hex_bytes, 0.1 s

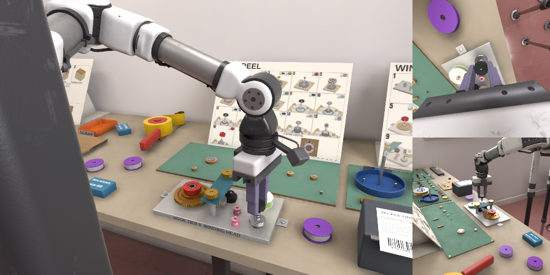R 85 352 495, 0 100 0, -60 0 -80, 27. Base. Camera 411, -2 38 92, 100 5 0

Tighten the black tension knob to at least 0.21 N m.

8008008007FF800AAEFFF800800800
